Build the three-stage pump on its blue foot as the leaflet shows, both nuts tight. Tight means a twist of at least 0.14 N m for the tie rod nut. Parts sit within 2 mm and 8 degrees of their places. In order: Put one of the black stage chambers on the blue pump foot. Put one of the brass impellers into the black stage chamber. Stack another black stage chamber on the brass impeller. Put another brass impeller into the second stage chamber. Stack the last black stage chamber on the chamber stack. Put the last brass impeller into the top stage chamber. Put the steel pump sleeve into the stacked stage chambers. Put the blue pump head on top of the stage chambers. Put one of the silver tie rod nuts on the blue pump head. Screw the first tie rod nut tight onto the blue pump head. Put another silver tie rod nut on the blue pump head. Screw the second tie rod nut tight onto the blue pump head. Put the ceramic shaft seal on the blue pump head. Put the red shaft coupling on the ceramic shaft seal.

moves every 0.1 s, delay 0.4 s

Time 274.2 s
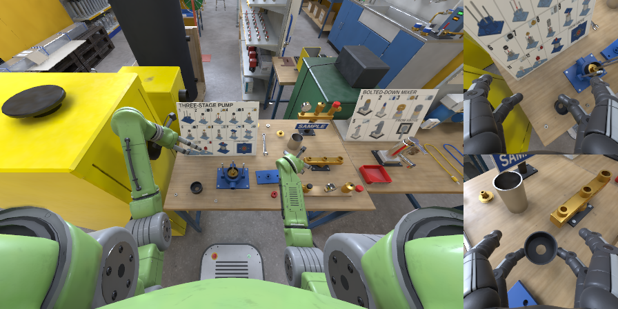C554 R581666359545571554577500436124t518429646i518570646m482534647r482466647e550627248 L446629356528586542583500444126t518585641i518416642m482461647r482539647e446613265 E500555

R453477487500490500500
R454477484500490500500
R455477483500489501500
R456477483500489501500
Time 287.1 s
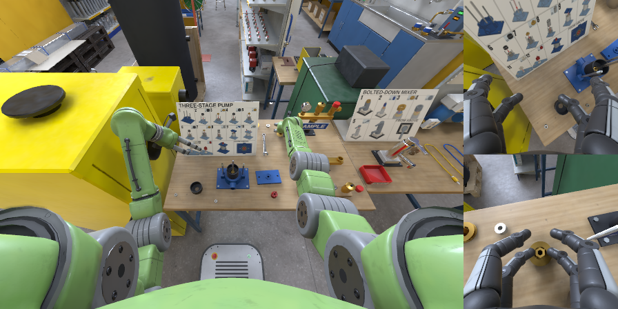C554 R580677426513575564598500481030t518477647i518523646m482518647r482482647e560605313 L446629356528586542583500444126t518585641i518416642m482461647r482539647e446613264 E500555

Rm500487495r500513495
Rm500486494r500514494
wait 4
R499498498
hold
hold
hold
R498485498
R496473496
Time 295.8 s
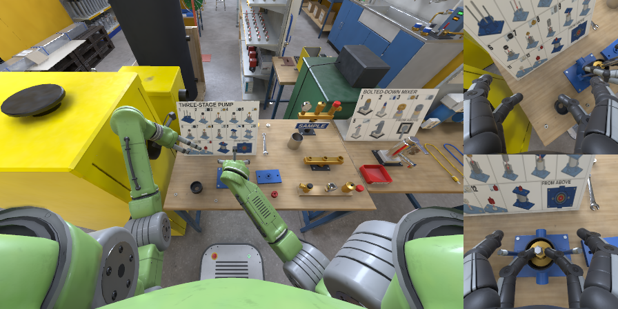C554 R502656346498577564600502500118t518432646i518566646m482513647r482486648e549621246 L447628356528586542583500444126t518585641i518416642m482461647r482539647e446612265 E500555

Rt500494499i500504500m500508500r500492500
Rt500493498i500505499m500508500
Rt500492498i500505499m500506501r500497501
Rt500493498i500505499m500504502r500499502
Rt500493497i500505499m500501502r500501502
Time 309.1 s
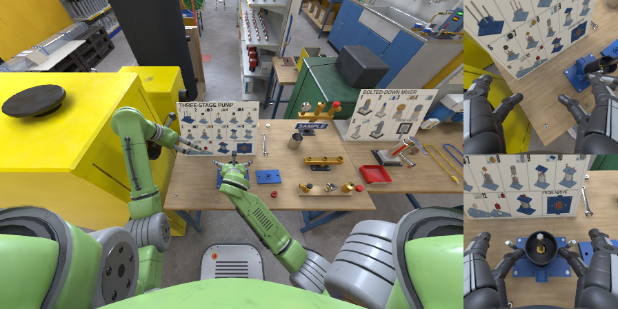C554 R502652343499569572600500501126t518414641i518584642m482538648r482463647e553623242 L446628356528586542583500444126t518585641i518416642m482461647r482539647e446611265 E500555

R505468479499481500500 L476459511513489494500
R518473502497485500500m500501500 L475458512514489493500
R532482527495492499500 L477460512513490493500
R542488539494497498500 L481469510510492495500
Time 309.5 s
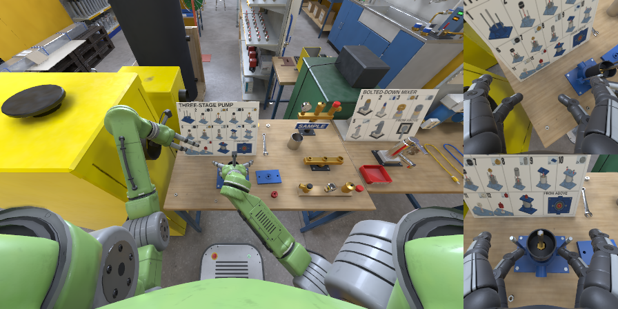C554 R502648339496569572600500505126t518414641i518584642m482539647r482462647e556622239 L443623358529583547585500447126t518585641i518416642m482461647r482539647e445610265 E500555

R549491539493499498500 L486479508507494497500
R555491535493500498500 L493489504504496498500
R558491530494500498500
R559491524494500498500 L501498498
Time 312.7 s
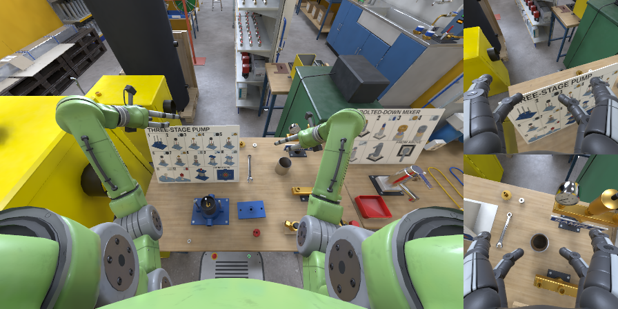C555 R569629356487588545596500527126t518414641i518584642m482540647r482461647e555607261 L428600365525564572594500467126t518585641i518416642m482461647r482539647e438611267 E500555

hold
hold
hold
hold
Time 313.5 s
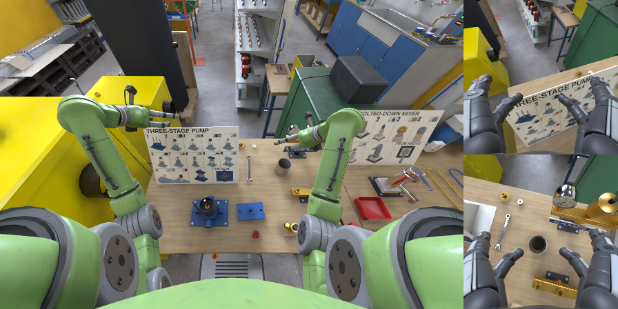C554 R569629357487588545596500527126t518414641i518584642m482540647r482461647e556607262 L429600366525564572594500467126t518585641i518416642m482461647r482539647e439611269 E500555

R483501486503491502500
R470516497505484503500
R463525506506481504500
R462529513506481504500
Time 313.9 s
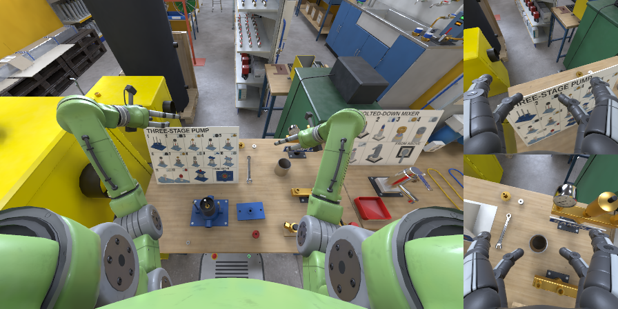C554 R569627355487588546596500527126t518414641i518584642m482540647r482461647e556608262 L429600366525564572594500467126t518585641i518416642m482461647r482539647e439611269 E500555

R463529519506482504500
R464527524506483504500
R467524528505485504500
R469522531505487504500
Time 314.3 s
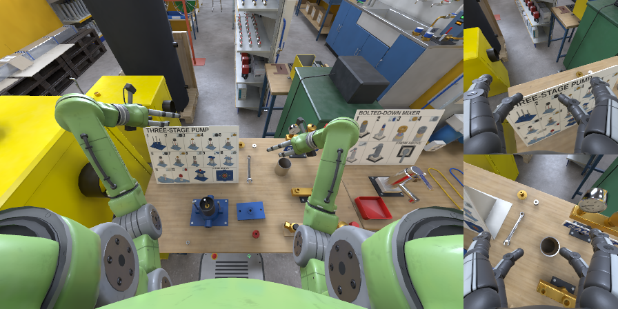C554 R558631353475584548589500545126t518414641i518584642m482540647r482461647e554613258 L429599366525564572594500467126t518585641i518416642m482461647r482539647e439610269 E500555

R471520533504488504500
R473519535504489504500
R475517537504490503500
R476517538504491503500
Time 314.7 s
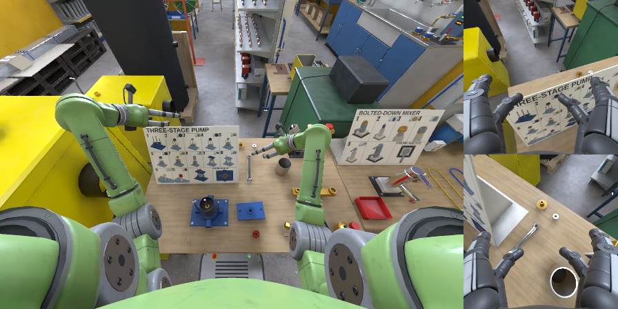C554 R541643363459579545575501566126t518414641i518584642m482540647r482461647e554618263 L429599366525564572594500467126t518585641i518416642m482461647r482539647e439610269 E500555

R477516538503492503500
R477516537503492503500
R478516531503494502500
R479515523502497501500
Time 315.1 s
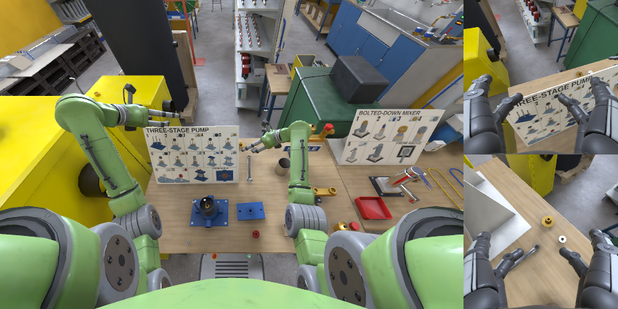C554 R529652379448575541562501578126t518414641i518584642m482540647r482461647e554619278 L429599366525564572594500467126t518585641i518416642m482461647r482539647e439610269 E500555

R481513515502499500500
R485510510
R492506504
hold
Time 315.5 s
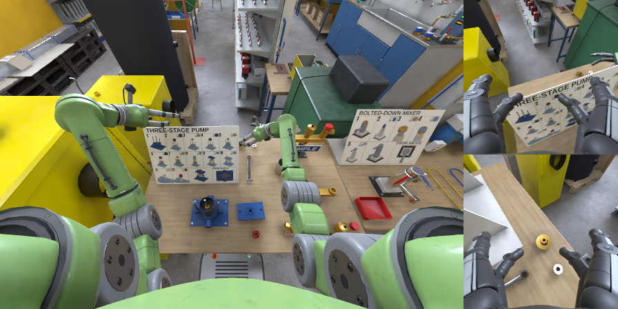C554 R519658393440571536553501585126t518414641i518584642m482540647r482461647e552615294 L429599366525564572594500467126t518585641i518416642m482461647r482539647e439610269 E500555

R500500499500500500500
hold
hold
hold
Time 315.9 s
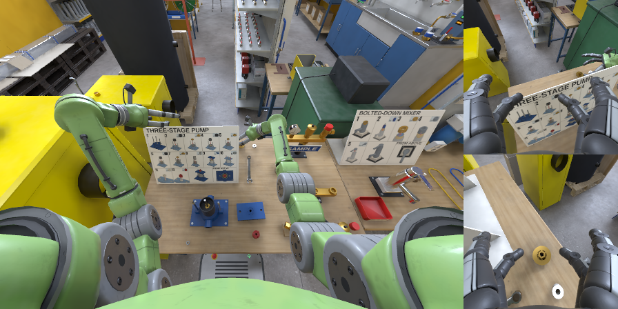C554 R512664399439571536551500586126t518414641i518584642m482540647r482461647e550614299 L429599365525564572594500467126t518585641i518416642m482461647r482539647e439610268 E500555

hold
R501508499500503500500e499497499 Le501496498
R501517499500506500500
R500519499500506500500
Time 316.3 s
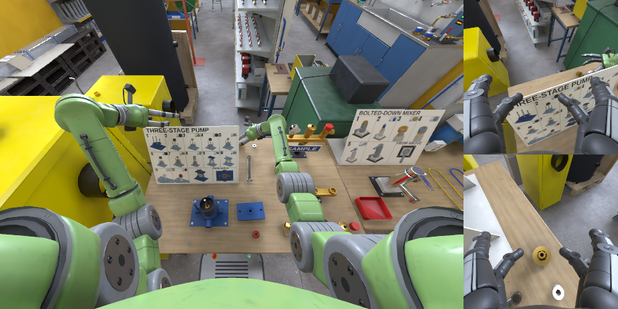C554 R512664399439571536551500586126t518414641i518584642m482540647r482461647e550614299 L429599366525564572594500467126t518585641i518416642m482461647r482539647e439610268 E500555

R500518499501504500500
R500515500
R501512499500501500500
R501506499
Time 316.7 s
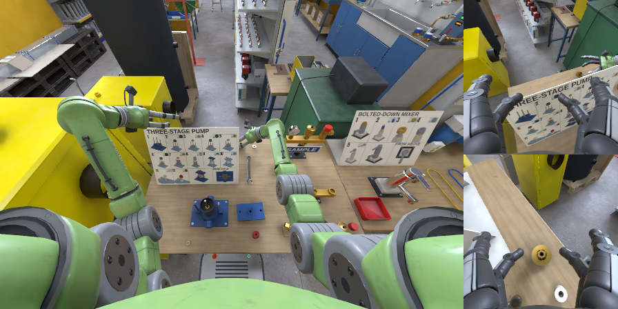C554 R512671399441571539555500583126t518414641i518584642m482540647r482461647e550616298 L429600366525564572594500467126t518585641i518416642m482461647r482539647e439610268 E500555

hold
hold
hold
hold
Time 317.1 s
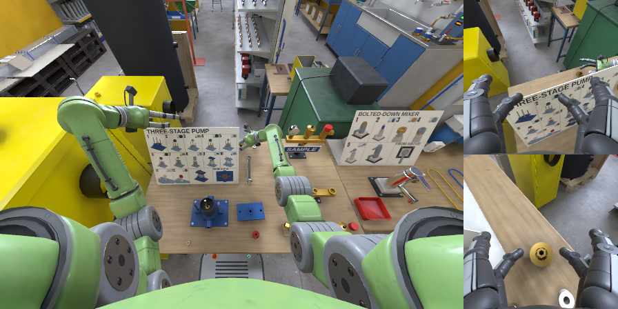C554 R512677400442571541558500582126t518414641i518584642m482540647r482461647e549618298 L429600366525564572594500467126t518585641i518416642m482461647r482539647e439610268 E500555

Rm500491500r500509500
Rm500492502r500507502
Rm500492502r500507502
Rm500492501r500508501
Rm500490500r500510500
Rm500490500r500510500
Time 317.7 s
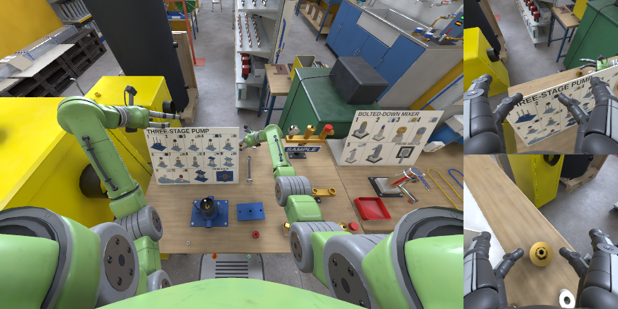C554 R512677400442571541558500582126t518414641i518584642m482539647r482462647e549618298 L429600366525564572594500467126t518585641i518416642m482461647r482539647e439610268 E500555

Rm500490500r500510500
Rm500490499r500510499
Rm500489498r500511498
Rt500499499m500490498r500509498
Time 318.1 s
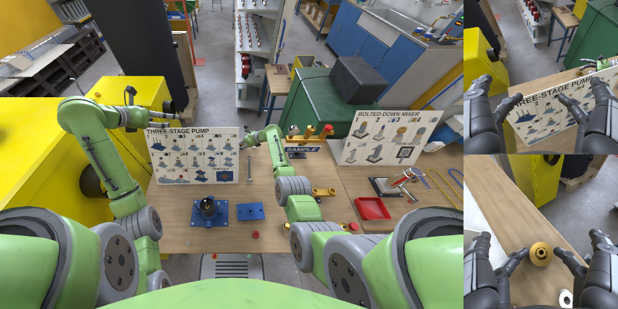C554 R512677400442571541558500582126t518414641i518584642m482529649r482473649e549618298 L429600366525564572594500467126t518585641i518416642m482461647r482539647e439610268 E500555

hold
Rm500491498r500507498
R501498498t500499499m500489497r500511497
R501487498t500498500m500488497r500512497
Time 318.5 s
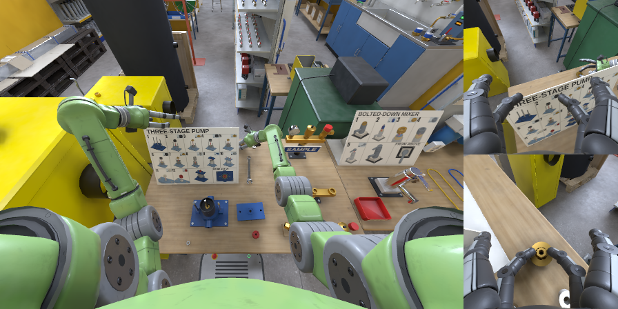C554 R512677400442571541558500582126t518414641i518584642m482517648r482484648e549618298 L429600366525564572594500467126t518585641i518416642m482461647r482539647e439610268 E500555

R504476497m500487496r500513496
R515474489m500486495r500514495
R526475481
R526469477
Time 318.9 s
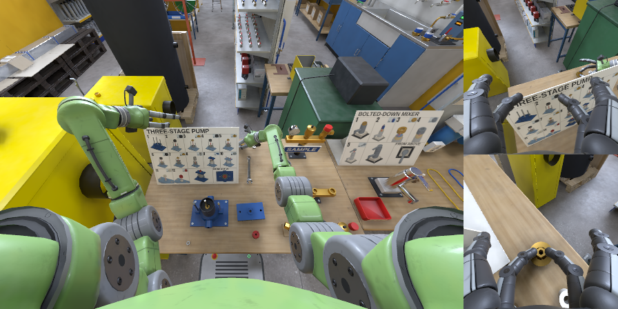C554 R512677399442571541558500582126t518413640i518584642m482514648r482486648e549618298 L429600366525564572594500467126t518585641i518416642m482461647r482539647e439610268 E500555

R522461478
R518457479
R516457480
R517457480
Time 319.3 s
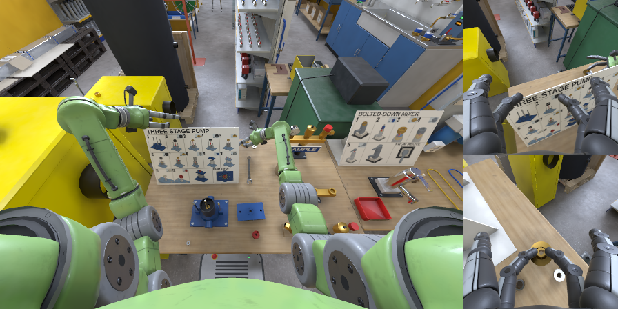C554 R519665394443571541558499581126t518411640i518584642m482514649r482487648e552618292 L429600365525564572594500467126t518585641i518416642m482461647r482539647e439610268 E500555

R517458480
R517465483
R516477488
R510500498
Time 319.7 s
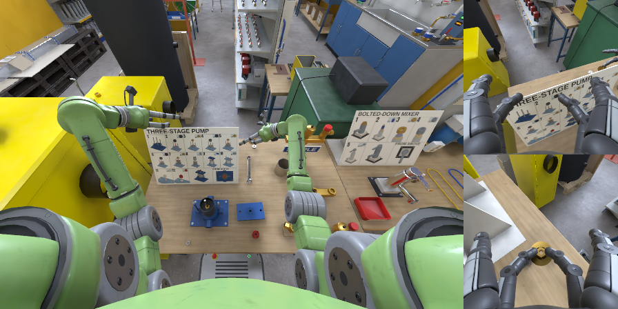C554 R527648386443571542558499581126t518411640i518584642m482514649r482487648e554616284 L429600366525564572594500467126t518585641i518416642m482461647r482539647e439610268 E500555

R503520508
R500530512
R500530510
R500526505
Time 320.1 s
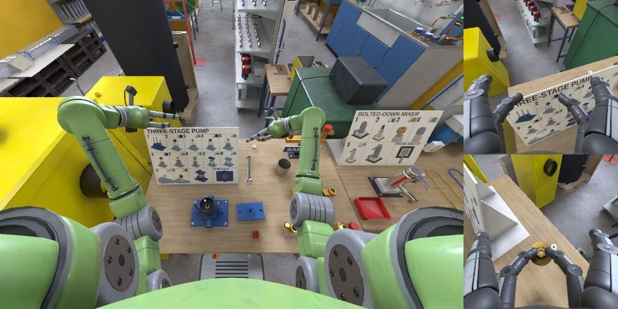C554 R534635380443571542558499581126t518411640i518584642m482514649r482487648e556612281 L429600366525564572594500467126t518585641i518416642m482461647r482539647e439610268 E500555

R500520501
R500510499
hold
hold
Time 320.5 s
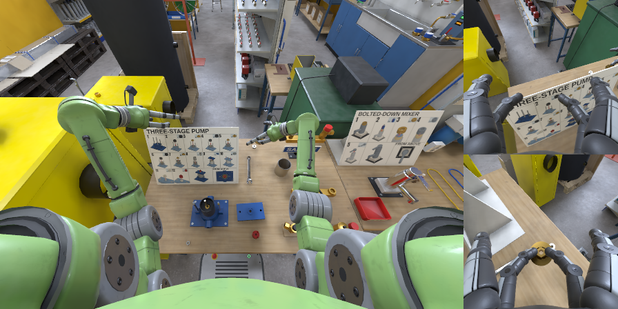C554 R534648384442571540557500582126t518411640i518584642m482514649r482487648e557615283 L429600366525564572594500467126t518585641i518416642m482461647r482539647e439610268 E500555

hold
hold
hold
B497500500
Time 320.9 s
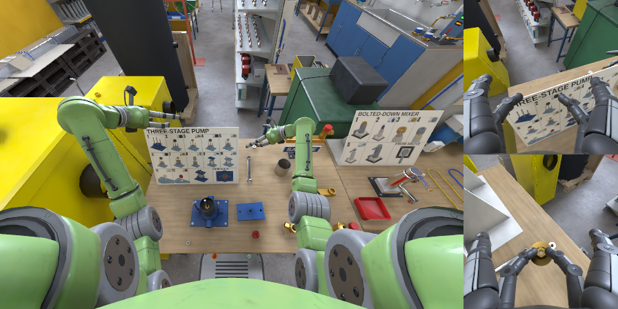C554 R534652385442571541558500582126t518411640i518584642m482514649r482487648e557616284 L429600366525564572594500467126t518585641i518416642m482461647r482539647e439610268 E500555

B487500500
B472500499
B459500499
B449499499
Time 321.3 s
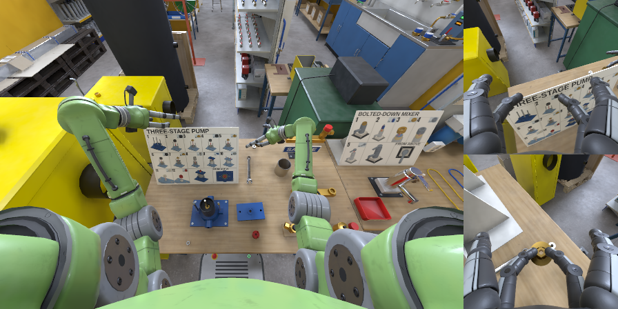C554 R534652385442571541558500582126t518411640i518584642m482514649r482487648e557616283 L429600366525564572594500467126t518585641i518416642m482461647r482539647e439610268 E500555

B442499499
B439500499
B441500499
B447499499
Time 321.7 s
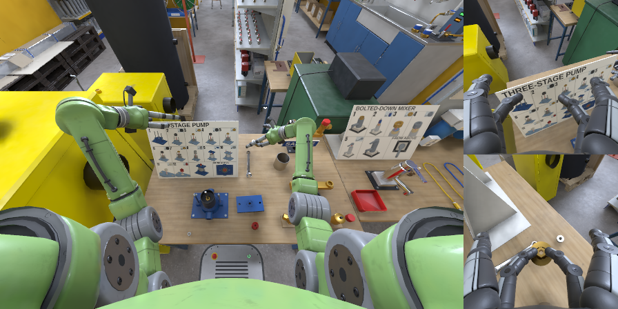C555 R534652383442571541558500582126t518411640i518584642m482514649r482487648e557616282 L429600364525564572594500467126t518585641i518416642m482461647r482539647e439610267 E500555

R500502504 B456499499
B468500499
B482500499
hold
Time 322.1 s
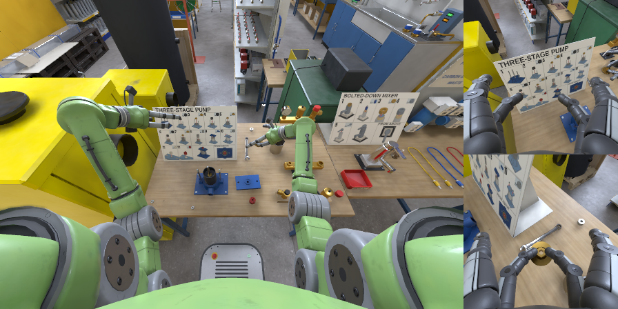C554 R534652386442571541558500582126t518411640i518584642m482514649r482487648e557617288 L429600366525564573594500467126t518585641i518416642m482461647r482539647e439610273 E500555

L500502505
hold
hold
hold
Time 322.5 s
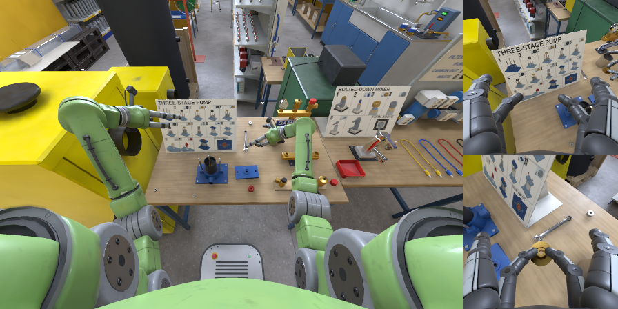C554 R534652386442570541558499582126t518411640i518584642m482514649r482487648e557617286 L429600367525564573594500467126t518585641i518416642m482461647r482539647e439610271 E500555

hold
hold
hold
hold
